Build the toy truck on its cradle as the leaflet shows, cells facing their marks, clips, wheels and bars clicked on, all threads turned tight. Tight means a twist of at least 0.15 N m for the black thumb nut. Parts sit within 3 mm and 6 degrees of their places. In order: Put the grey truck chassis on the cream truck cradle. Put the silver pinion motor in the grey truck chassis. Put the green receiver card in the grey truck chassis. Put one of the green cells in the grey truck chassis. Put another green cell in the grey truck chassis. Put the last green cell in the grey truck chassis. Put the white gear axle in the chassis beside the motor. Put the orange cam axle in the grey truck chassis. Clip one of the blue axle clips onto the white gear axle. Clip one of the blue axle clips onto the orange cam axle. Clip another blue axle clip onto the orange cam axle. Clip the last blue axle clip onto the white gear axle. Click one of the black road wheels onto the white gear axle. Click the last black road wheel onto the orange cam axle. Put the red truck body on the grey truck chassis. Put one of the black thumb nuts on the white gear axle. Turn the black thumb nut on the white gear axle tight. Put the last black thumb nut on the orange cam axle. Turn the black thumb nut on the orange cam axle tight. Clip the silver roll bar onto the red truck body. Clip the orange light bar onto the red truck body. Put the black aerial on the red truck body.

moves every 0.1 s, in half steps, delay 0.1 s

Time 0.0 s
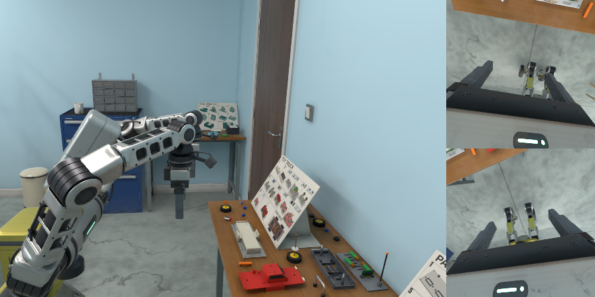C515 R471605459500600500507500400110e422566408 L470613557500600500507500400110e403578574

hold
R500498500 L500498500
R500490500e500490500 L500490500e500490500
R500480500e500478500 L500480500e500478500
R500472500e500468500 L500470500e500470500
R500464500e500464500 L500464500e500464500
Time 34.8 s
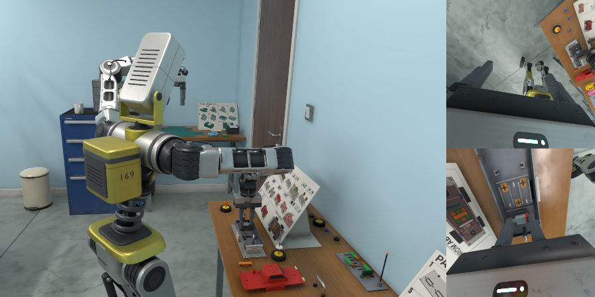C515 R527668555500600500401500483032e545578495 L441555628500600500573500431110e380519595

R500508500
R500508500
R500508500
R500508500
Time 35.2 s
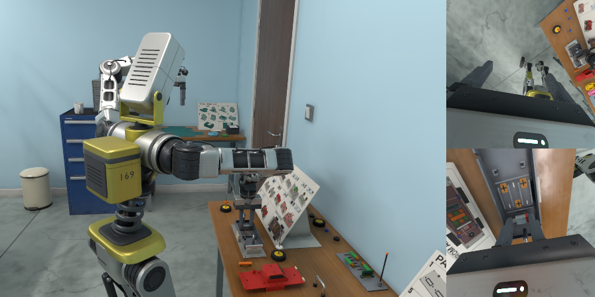C515 R527670555500600500401500483032e545579495 L441555628500600500573500431110e380519595

R500506500
R500504500
hold
hold
R500502500500500500510
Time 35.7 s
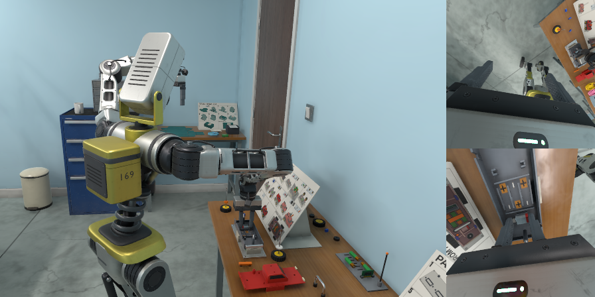C515 R527672555500600500401500484032e544580496 L441555628500600500573500431110e380519595

R500502500500500500508
hold
hold
R500496500
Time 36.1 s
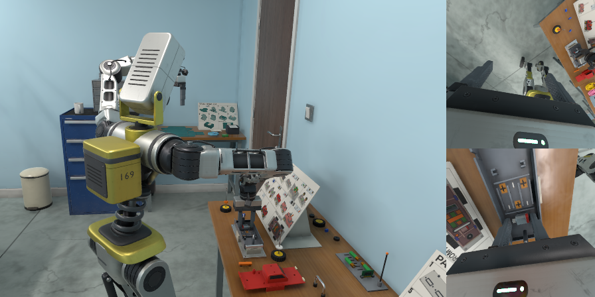C515 R527672555500600500401500484040e544580496 L441555628500600500573500431110e380519595

R500490500
R500484500
R500480500e502480499
R500480500500496500500e502482499
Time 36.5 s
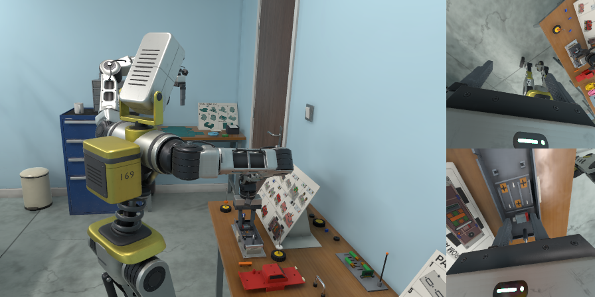C515 R527670555500600500401500483040e545579495 L441555628500600500573500431110e380519595

R500480500496488500500
R504480495493480499497
R509480491492474498500
R523480474491470496500
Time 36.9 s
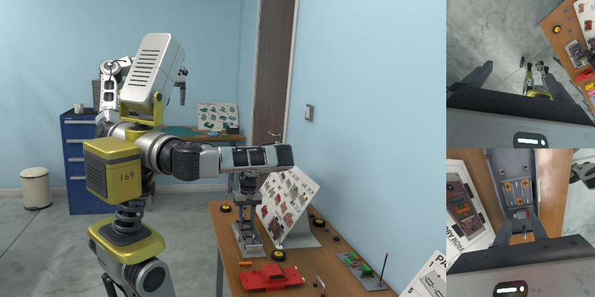C515 R527666555500600498403500477039e545575496 L441555628500600500573500431110e380520595

R546474455491468496500
R563470439491468496497
R570470431491470496500
R572472427491472496500
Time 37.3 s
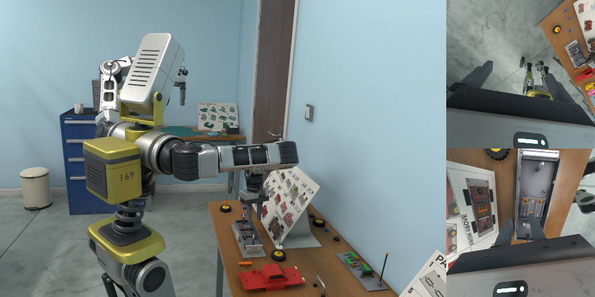C515 R537660546505599492412501453034e547571488 L441555628500600500573500431110e380520595

R572472427491472496500e508478434
R573472429493474495497e504476435
R573472429494474494500e502494427
R573472429494474494500e498504420
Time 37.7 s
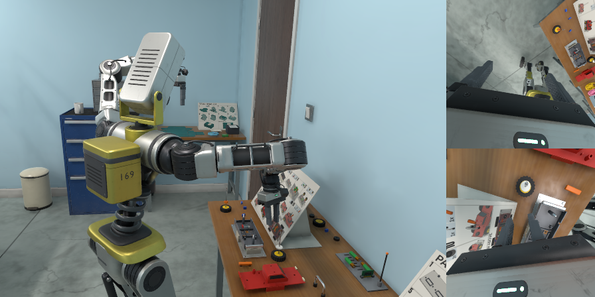C515 R553653530511599487424500435031e549566473 L441555628500600500573500431110e380520595

R575472428493476495500
R575472428493476495497
R576472430494474494500
R574474431496474493500
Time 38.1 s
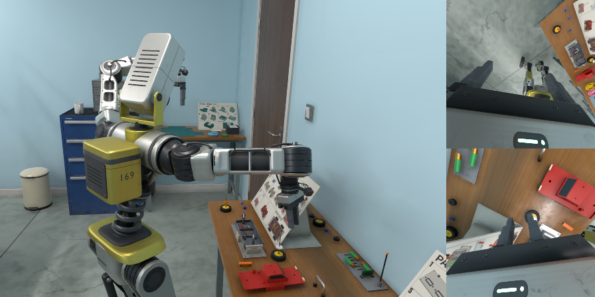C515 R570647514518597486438500421028e548566456 L441555628500600500573500431110e380520595

R574474431496474493500
R577478432495472491497
R581486436495470491500
R588498444494468489500
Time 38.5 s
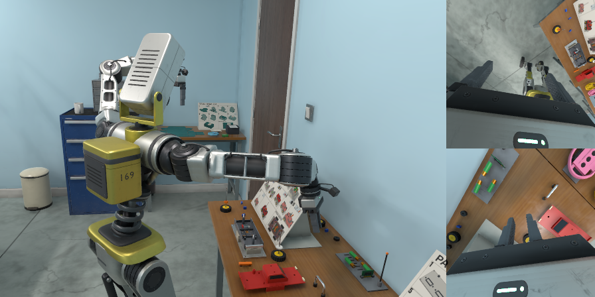C515 R587641498526596488456500410025e544568442 L441555628500600500573500431110e380520595

R593516453496466488500
R590534465496464488496
R587550481498462488500
R581562495498462488500
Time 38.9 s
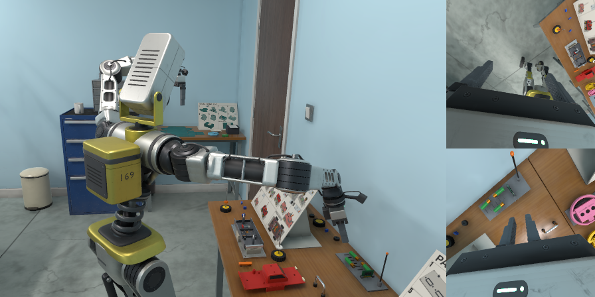C515 R607644488535593493480500402021e543570439 L441555628500600500573500431110e380520595

R575572505499464489500
R566572513501468488497
R555564514502474490500
R541548512501480493500
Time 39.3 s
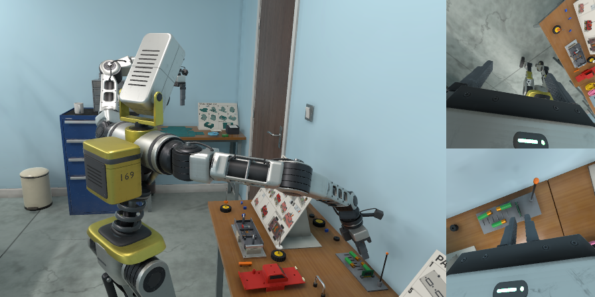C515 R624659488544590503507500400018e547576450 L441555628500600500573500431110e380520595

R526532511502488495500
R513518507503494496500
R504508503
hold
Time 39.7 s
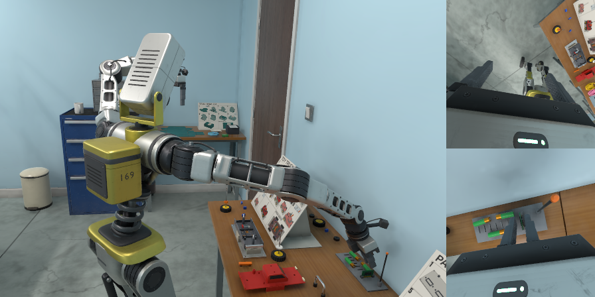C515 R630667489547588508517500401018e548583457 L441555628500600500573500431110e380520595

hold
hold
hold
R497512504498498501500
R497524504499498503500
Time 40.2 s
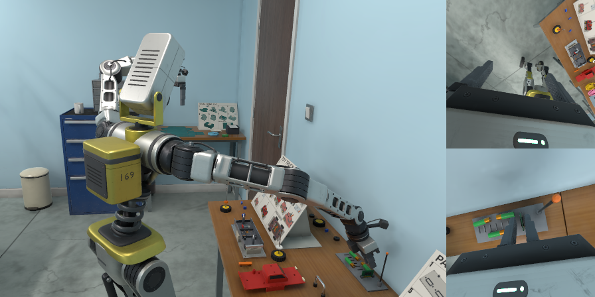C515 R630667489547588508517500402018e548584457 L441555628500600500573500431110e380520595

R498532501
R498534501
R498528501
R500520500
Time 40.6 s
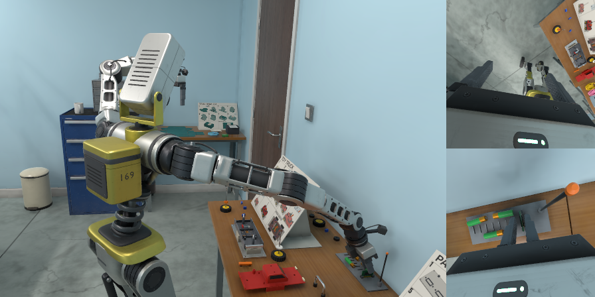C515 R630673490546589508518500402018e548588460 L441555628500600500573500431110e380520595

R500512500
R500504500500498500500
hold
hold
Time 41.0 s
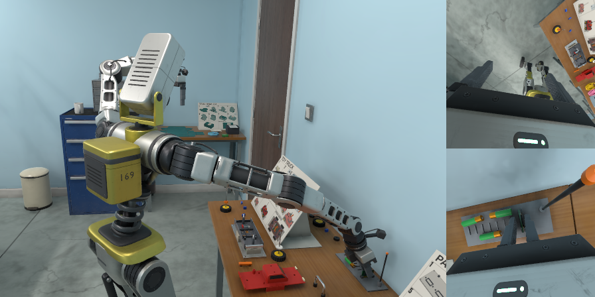C515 R630676490546589508518500402018e547590462 L441555628500600500573500431110e380520595

hold
R500500500500500500482
hold
hold
hold
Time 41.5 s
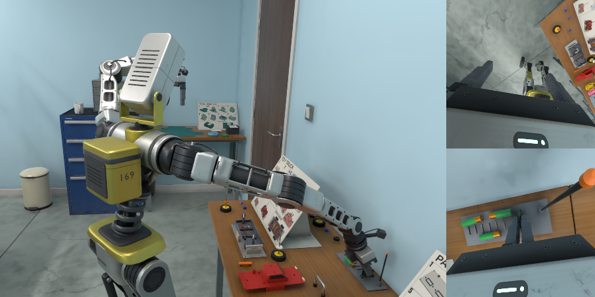C515 R630676490546589509519500402006e547590462 L441555628500600500573500431110e380520595

hold
hold
R500492500
R500482500
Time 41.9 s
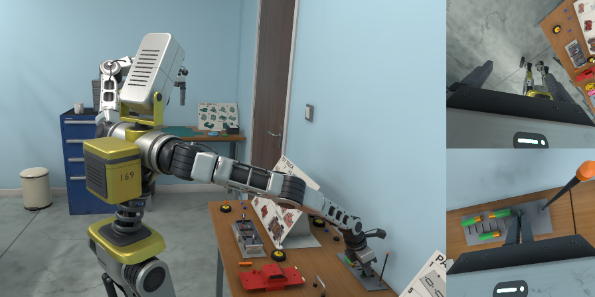C515 R630676490546589509519500402006e547590462 L441555628500600500573500431110e380520595

R500476500
R497474499
R487468498
R478460498500502500500
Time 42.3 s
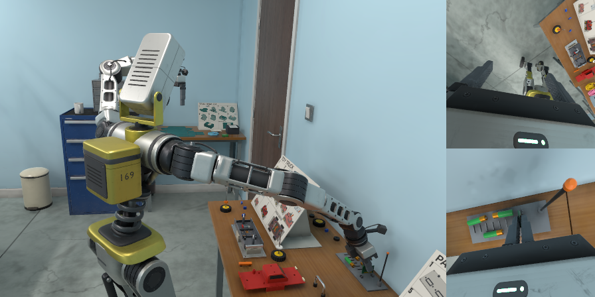C515 R629671490546589509519500402006e548587459 L441555628500600500573500431110e380520595

R457462505
R436468512
R417476519
R405482526
